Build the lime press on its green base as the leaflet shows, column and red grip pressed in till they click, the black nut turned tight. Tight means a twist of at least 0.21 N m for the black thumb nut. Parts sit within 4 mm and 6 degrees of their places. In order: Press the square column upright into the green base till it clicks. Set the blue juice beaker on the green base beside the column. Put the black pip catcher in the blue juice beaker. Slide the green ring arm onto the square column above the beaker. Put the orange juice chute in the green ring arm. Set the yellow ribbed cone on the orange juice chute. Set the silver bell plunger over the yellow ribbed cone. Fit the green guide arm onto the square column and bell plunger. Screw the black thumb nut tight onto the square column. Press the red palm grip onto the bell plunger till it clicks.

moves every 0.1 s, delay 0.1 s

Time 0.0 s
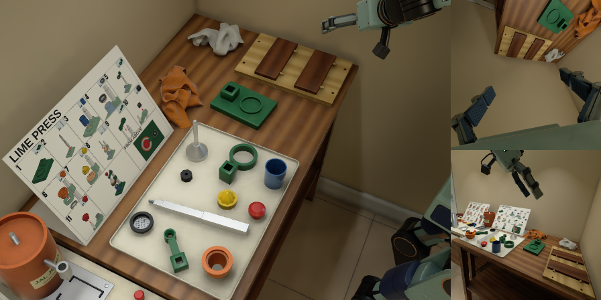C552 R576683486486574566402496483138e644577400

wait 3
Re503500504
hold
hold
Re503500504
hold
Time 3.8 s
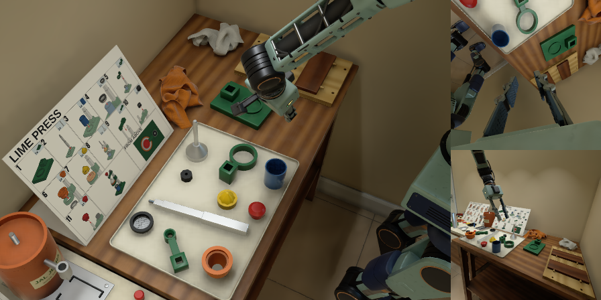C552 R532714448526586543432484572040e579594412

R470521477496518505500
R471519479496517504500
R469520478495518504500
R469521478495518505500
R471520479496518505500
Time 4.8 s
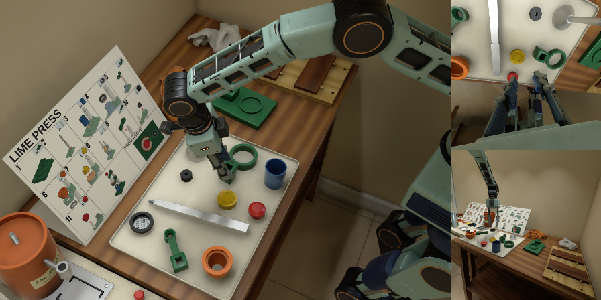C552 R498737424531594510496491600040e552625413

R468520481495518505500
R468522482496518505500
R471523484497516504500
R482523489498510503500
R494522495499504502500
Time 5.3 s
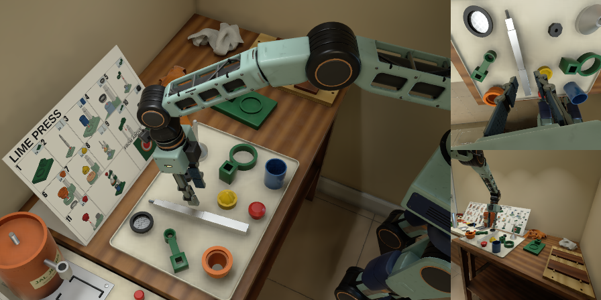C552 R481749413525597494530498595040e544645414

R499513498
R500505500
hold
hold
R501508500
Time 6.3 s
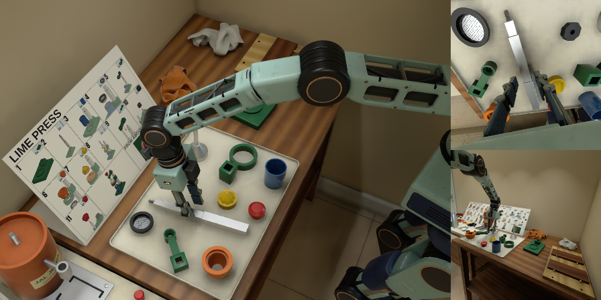C552 R481763412523597492533500594040e542654414

R501510500500500500500
hold
hold
hold
R500500500500500500469
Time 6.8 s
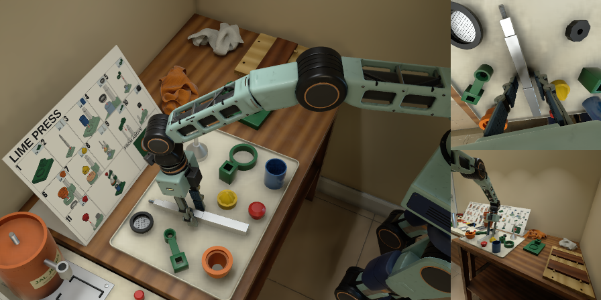C552 R482768412523597492533500594040e542656414

hold
hold
hold
hold
hold
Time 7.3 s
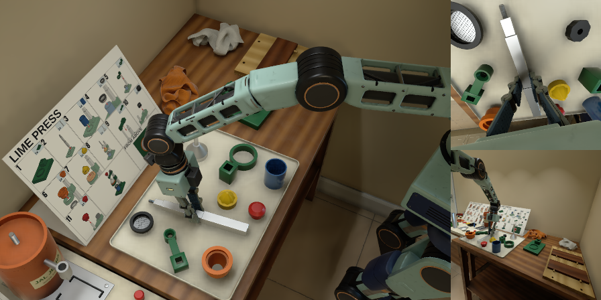C552 R482768412523597492533500594019e542656414

R500498500
R501487500
R501473503501500501500
R503459510502501504500
R505451518503501506500
R506448523504501508500
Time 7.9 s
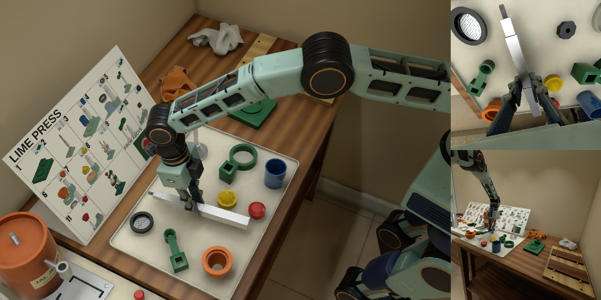C552 R482758414520598494534499594019e544645415

R506448525505501509500e525443499
R508451527506502510500
R508454529506502511500
R509460535507502512500
R510467540508502514500
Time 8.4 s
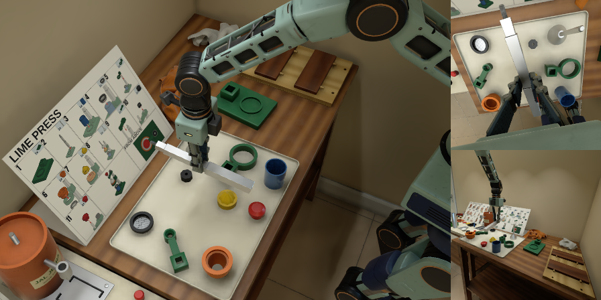C552 R486732428500600503537497593019e559613415

R511477542508502515500
R511486542508502516500
R510494543508503516500
R510498542508503516500
R510498542509503516500
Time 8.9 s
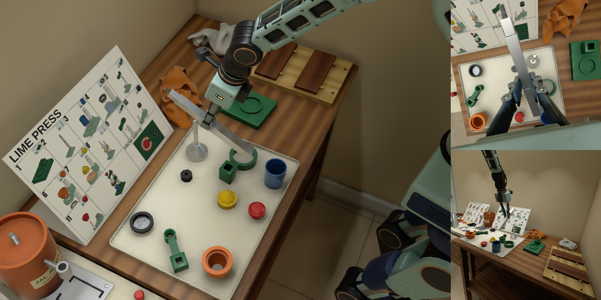C552 R492721451470594519542495591019e575597417

R511498543509502516500
R511498543508502516500
R511499543508503516500
R510498542508503516500
R510498542509503516500
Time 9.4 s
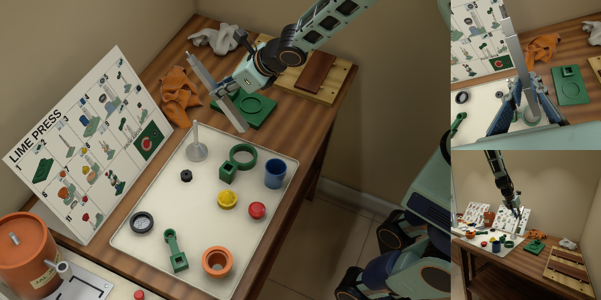C552 R498721474444576534547495588019e578596421

R511498543509503516500
R512498544509503517500
R511497543508502517500
R511498543508502517500
R511499542508503517500
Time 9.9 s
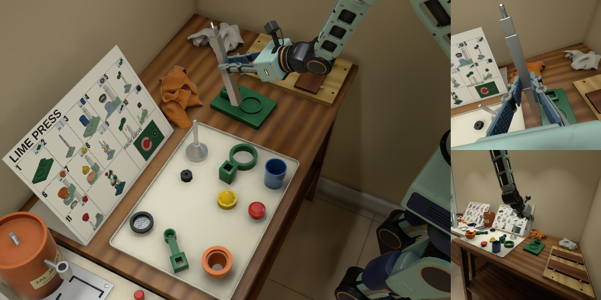C552 R504721497427549547553497585019e571605433

R510501538508503515500
R507508525506502510500
R503514512503501505500
R500510502
R501504500
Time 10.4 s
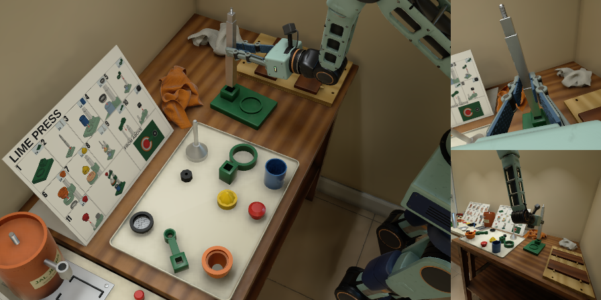C552 R509724514420526554556499583019e564622448

hold
R500499500
hold
hold
R500501499500500501500
R499503498
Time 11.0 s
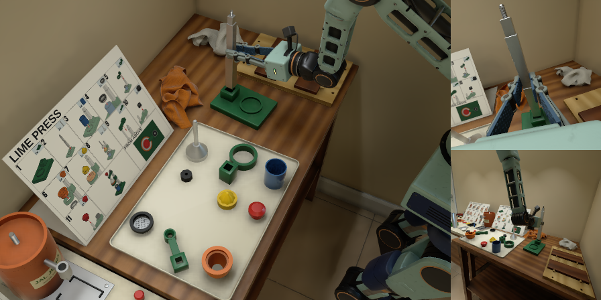C552 R509725514420526554556499583019e564624449

R500505499500500501500
R500506499
R500505500
R500504500
R501507500
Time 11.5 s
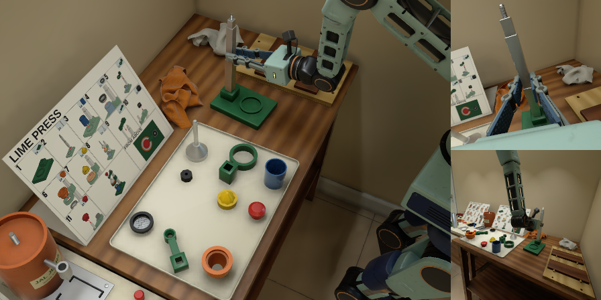C552 R508728513420525554556500583019e562627450

R501511500
R500508500
hold
hold
hold
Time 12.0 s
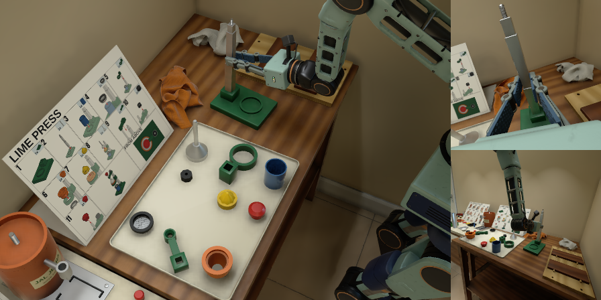C552 R508732513420525554556500583019e561630451

R500504500
R500507500
R500508500
R501508499
R501510499500499499500
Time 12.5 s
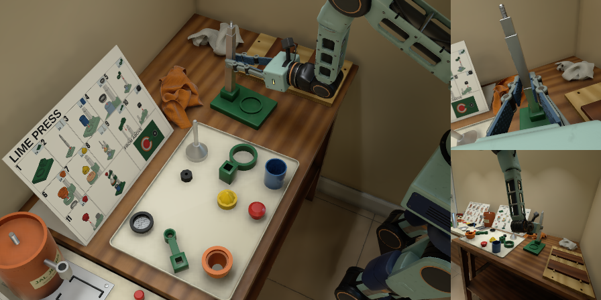C552 R508734513420525554556500583019e561632452

R501512499499499498500
R502517499497500496500
R502523499497501495500
R503528498496501494500
R503528498496500493500
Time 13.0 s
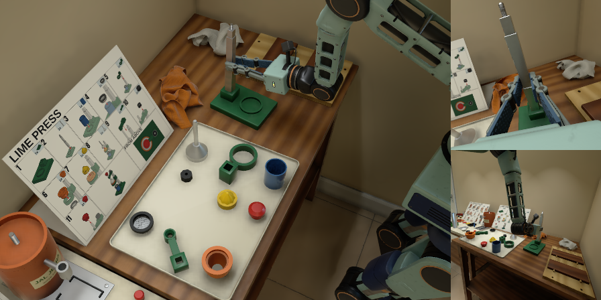C552 R508737513419525554555500583020e560635453

hold
R503529498
hold
hold
R502520499496500495500
R501512499498500497500
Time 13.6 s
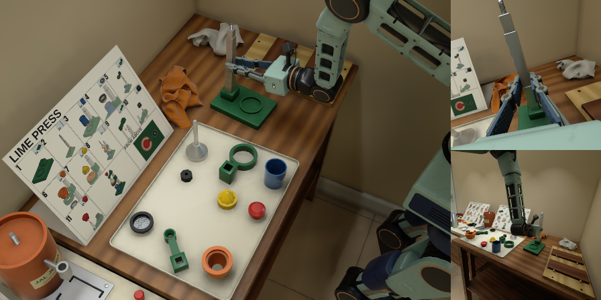C552 R508737513419524554555500583019e560636453

R501505499499500498500e498499496
R500500500500500499500
R500498500500500500500
R500497500
hold
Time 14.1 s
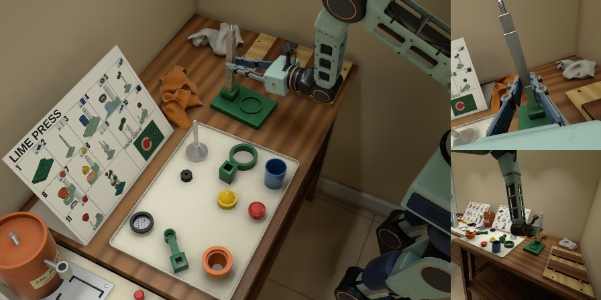C552 R509737513419524554555500583019e559635452

hold
R500497500501500501540
R500497500501500501540
R501500500500500500540
R501503499500500500540
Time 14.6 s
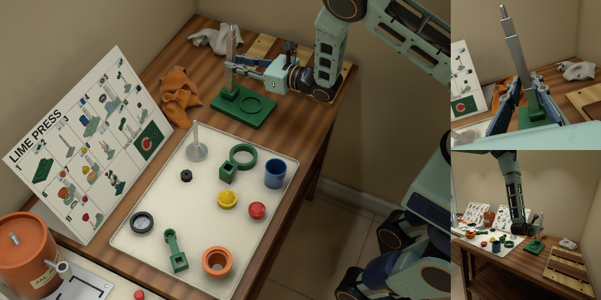C552 R508736513419523554555500583030e559635452

R500502500500500500535
hold
hold
hold
hold
R501500499
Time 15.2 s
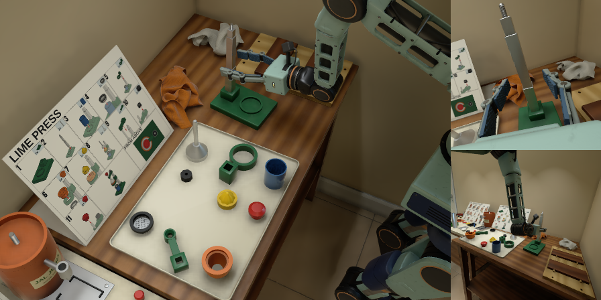C552 R508736513419523554555500583077e559635452

R505498495
R512493489499500499500
R518493477497501497500
R520498464496503495500
R518505454494504493500
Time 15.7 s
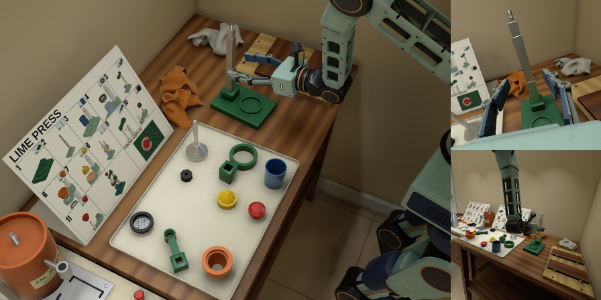C552 R514734506421527554557500583077e560631450

R517508451493504492500
R517510450493504491500
R516510450493504491500
R516510449493505491500
R517509449493505492500e500485467
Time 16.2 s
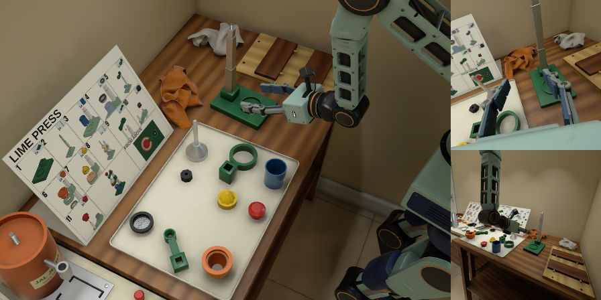C552 R524738479431546556563501578077e560620437

R513510449492504492500e501485466
R507510449492504491500e504484466
R505510448492505491500
R507509446492505491500
R511510449493504491500
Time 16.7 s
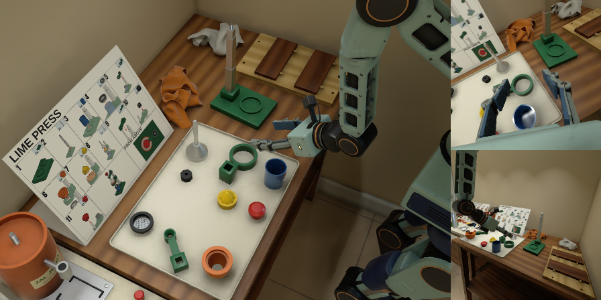C552 R529743451444563554570501571077e561612418

R516512454494504492500
R516515469495503494500
R514517488
R509514501
R504507503
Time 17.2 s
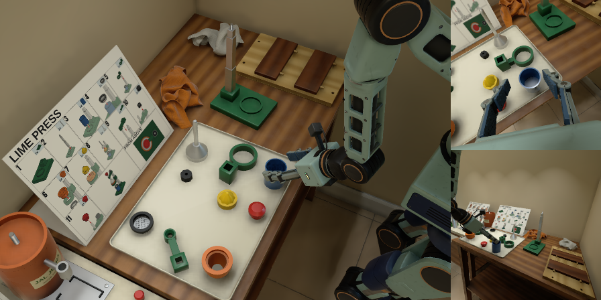C552 R537751434454573551574499568077e561611407

R501501501499500500500
hold
R500500500
R499504501
R497510504
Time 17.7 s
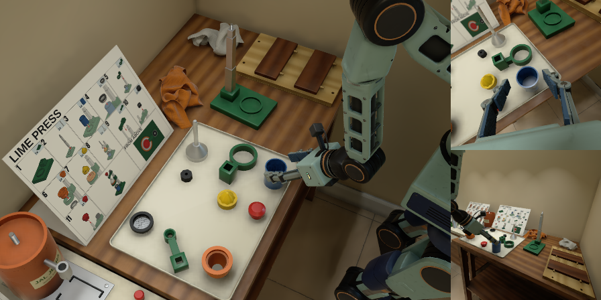C552 R537751435454573550574500568077e559613408

R495516507
R494519507
R495518507
R496515506
R498510504
